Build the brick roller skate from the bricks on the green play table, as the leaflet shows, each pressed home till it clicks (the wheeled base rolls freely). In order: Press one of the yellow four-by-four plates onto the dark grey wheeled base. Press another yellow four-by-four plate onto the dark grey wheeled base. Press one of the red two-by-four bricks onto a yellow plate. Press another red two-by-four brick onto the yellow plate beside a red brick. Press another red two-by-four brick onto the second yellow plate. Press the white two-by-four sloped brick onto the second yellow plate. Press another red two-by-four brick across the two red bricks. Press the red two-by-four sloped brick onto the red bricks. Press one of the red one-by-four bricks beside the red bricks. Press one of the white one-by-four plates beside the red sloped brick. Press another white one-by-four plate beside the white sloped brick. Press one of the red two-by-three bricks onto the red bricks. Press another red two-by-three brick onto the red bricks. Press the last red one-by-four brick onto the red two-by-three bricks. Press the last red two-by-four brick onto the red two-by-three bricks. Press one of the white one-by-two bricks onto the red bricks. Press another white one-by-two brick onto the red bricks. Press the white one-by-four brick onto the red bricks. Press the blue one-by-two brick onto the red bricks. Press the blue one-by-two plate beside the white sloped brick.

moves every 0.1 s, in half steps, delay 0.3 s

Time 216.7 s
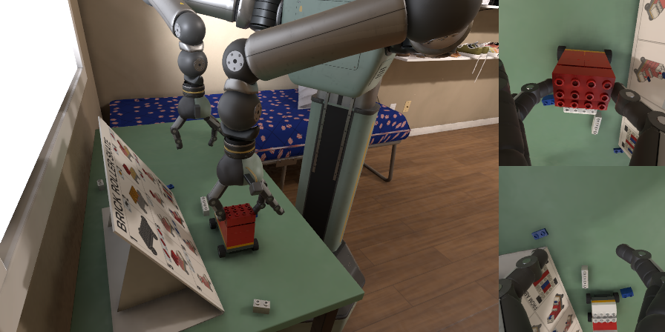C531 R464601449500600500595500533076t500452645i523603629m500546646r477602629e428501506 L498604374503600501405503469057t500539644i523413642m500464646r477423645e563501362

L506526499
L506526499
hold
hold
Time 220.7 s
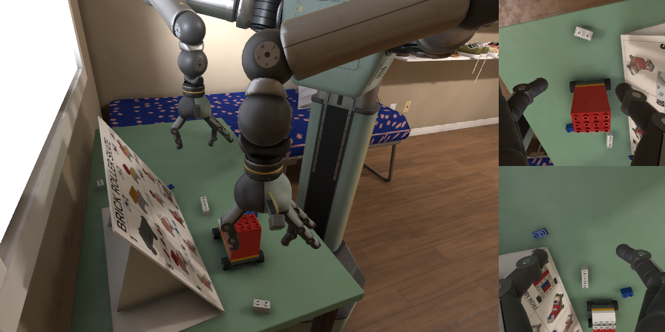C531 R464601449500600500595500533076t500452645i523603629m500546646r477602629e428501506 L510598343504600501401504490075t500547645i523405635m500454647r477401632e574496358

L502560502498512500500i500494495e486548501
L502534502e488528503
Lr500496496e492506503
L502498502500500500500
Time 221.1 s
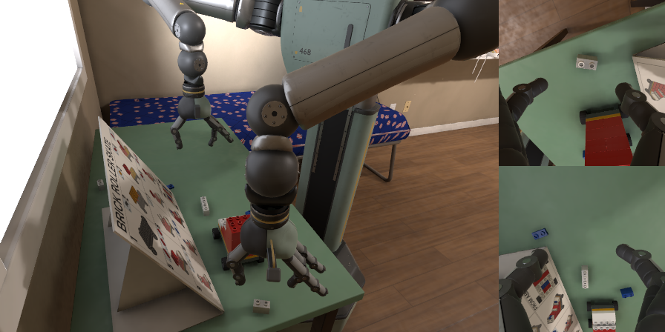C531 R464601449500600500595500533076t500452645i523603629m500546646r477602629e428501506 L512614337504600501400504506075t500547645i523404635m500454647r477400632e572506357

hold
hold
L500518498498502502500t500499500m500502500r500498498
L495536494498504502500t500496500m500505500
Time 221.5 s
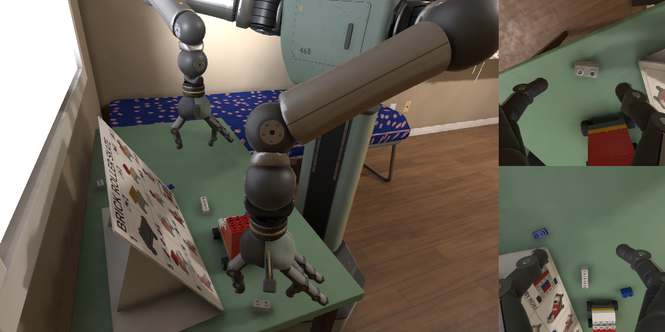C531 R464601449500600500595500533076t500452645i523603629m500546646r477602629e428501506 L512618337505600500401505509075t500547645i523398630m500454647r477400631e571509357

L496542496t500492500m500509500e485542508
L500536498t500490500m500511500r500497497e490544503
L502520500t500489500m500511500e496530502
Lt500495500m500505500
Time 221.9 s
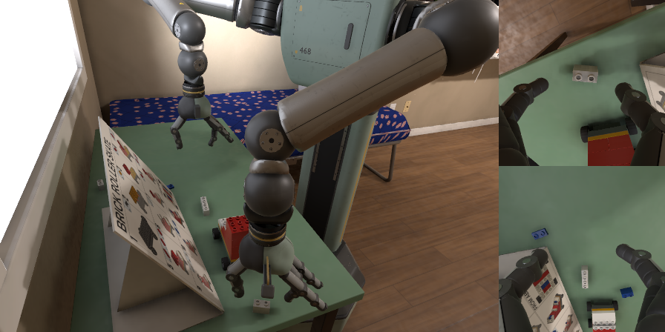C531 R464601449500600500595500533076t500452645i523603629m500546646r477602629e428501506 L511623337504600500401504511073t500547645i523398629m500456647r477400632e570512358

Lt500495500m500504500
Lt500497499m500505499
Lt500489497i500502502m500517496r500499499
Lt500497500i500500499m500500501r500496497
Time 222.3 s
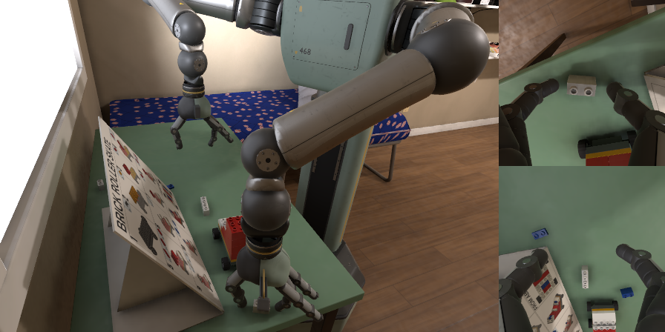C531 R464601449500600500595500533076t500452645i523603629m500546646r477602629e428501506 L511628336504600500401504511051t500536645i523398629m500467647r477401632e569517358

Lt500491499i500501501m500510498r500497498
Lt500500501i500499498m500498502r500496496
Lt500497501m500503501r500498498
Lt500497500m500502501
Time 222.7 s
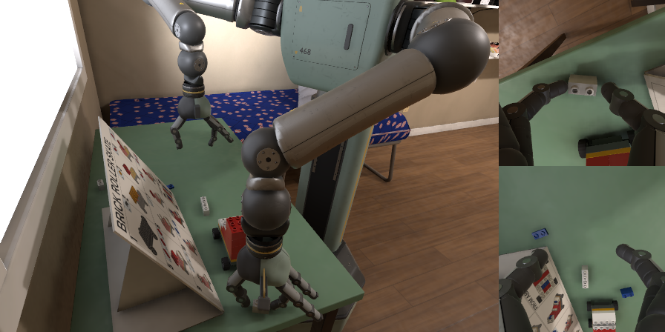C531 R464601449500600500595500533076t500452645i523603629m500546646r477602629e428501506 L511628336504600499401504511035t500530644i523399631m500477645r477401633e569517358

Lt500496500m500504500
Lt500495500m500504500
Lt500495499m500508498r500498498
Lt500483494i500498499m500526488r500501500
Lt500472488i500501501m500541476r500503503
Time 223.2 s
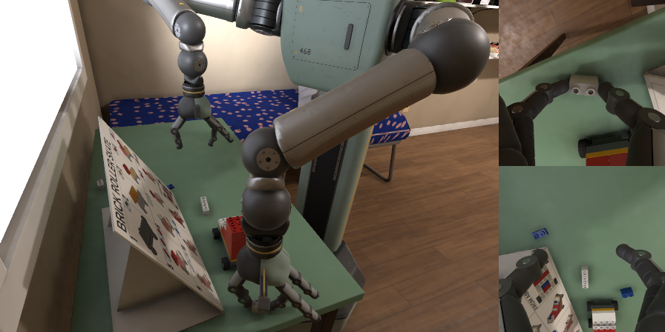C531 R464601449500600500595500533076t500452645i523603629m500546646r477602629e428501506 L511628336504600499401504511030t500526645i523402633m500479647r477400631e569517358

Lt500469484i500505504m500544471r500505504
L504486502500502500500t500468484i500507505m500544472r500505504
L504466502500508500500i500507505r500506504
L502444502500516500500t500469486i500505503
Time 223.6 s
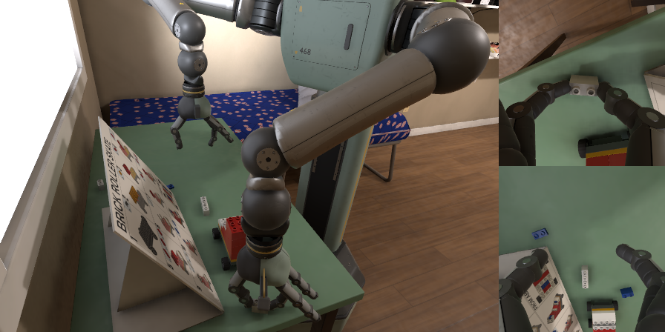C531 R464601449500600500595500533076t500452645i523603629m500546646r477602629e428501506 L511628336504600499401504511025t500524644i523401633m500482646r477403634e569517358

L502430502500528500500i500506504r500504503
L502422500500536500500i500506504r500505503
L504420500500538500500i500506503
L502422504500538500500i500503502r500502501
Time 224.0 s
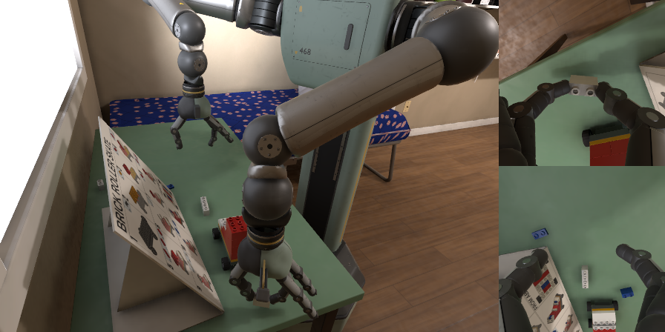C531 R464601449500600500595500533076t500452645i523603629m500546646r477602629e428501506 L511621336504600499402504517024t500523644i523409639m500481646r477410639e571512357

L501424506500538500500i500502501r500502501
L500428516502538500500i500503501r500503501
L498438536502536500500i500501500
L496458557500536500500i500502501r500503502
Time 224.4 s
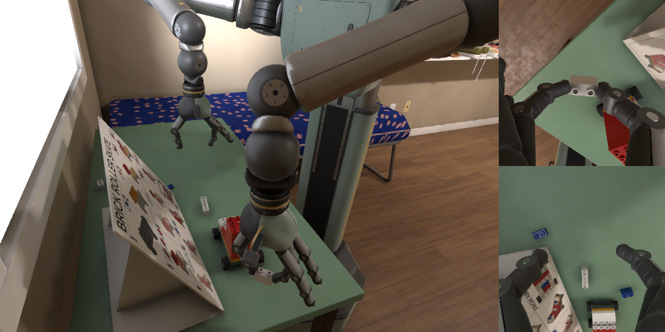C531 R464601449500600500595500533076t500452645i523603629m500546646r477602629e428501506 L511604336503600498410504544024t500523644i523416643m500481646r477414642e574500357

L493478569500538500500i500503501r500505502
L492492575500538500500
L492498577500538500500r500502501
L492500575500536500500i500502501r500501500
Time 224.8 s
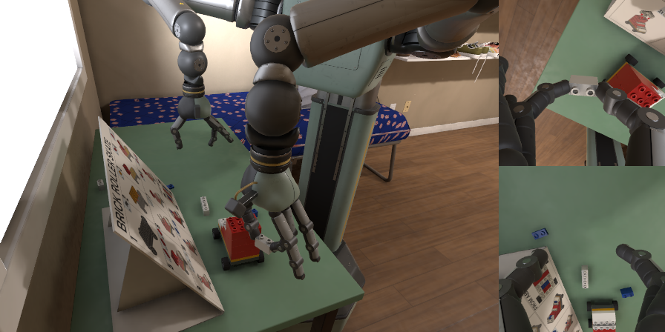C531 R464601449500600500595500533076t500452645i523603629m500546646r477602629e428501506 L510591344503600497426504567024t500523644i523418643m500481646r477417643e576490359

L494504577502538500500
L495514565502534500500
L497528547502528500500
L499530526502520500500e481510506
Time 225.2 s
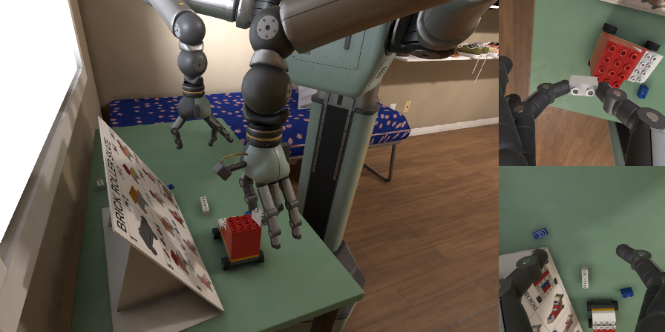C531 R464601449500600500595500533076t500452645i523603629m500546646r477602629e428501506 L508591360502600496448505585024t500523644i523421645m500481646r477421645e574487361

L501516510
L502500502498502502500
hold
hold
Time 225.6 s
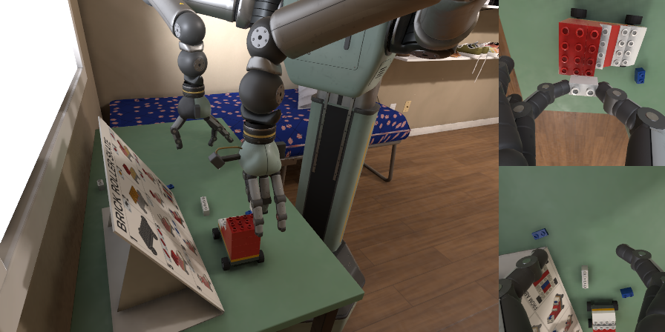C531 R464601449500600500595500533076t500452645i523603629m500546646r477602629e428501506 L507596371502600496468504595024t500523644i523423645m500481646r477422645e570488362

L500502496
L497506490
L499508492
L502504498
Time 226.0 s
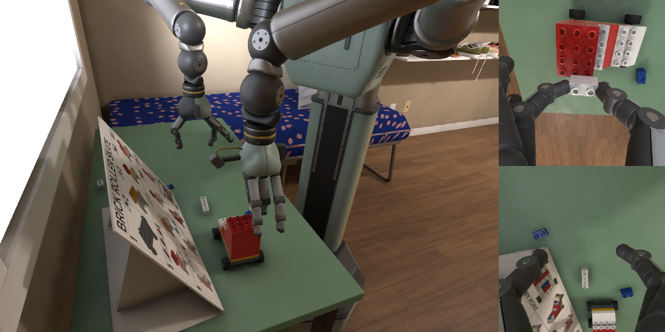C531 R464601449500600500595500533076t500452645i523603629m500546646r477602629e428501506 L507596371501600495469505595024t500523644i523423645m500481646r477422645e570487362

hold
L502500502
hold
hold
